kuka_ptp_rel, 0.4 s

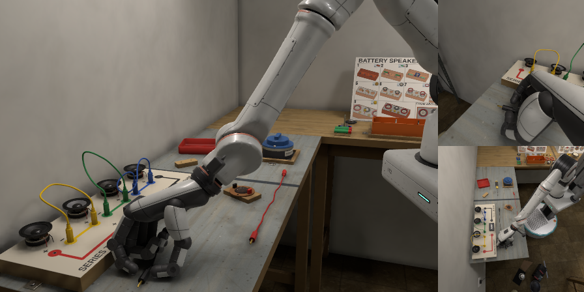R joints -15 43 103 0 -18 49, 757 237 799, 19 47 -86, 96 -27 6, 10, tips 25 44 154, 25 89 157, 9 62 105, -14 57 94, -30 56 84. Torso joints 504. Base. Camera 641 865 1232, -4 -96 -29, -100 4 -2

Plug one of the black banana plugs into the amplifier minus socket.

GRIP(1.8)
SET_thumb({thumb_x 0.2, thumb_y 2.4, thumb_z 0.2})
SET_index({index_x 1.0, index_y -5.8, index_z 0.5})
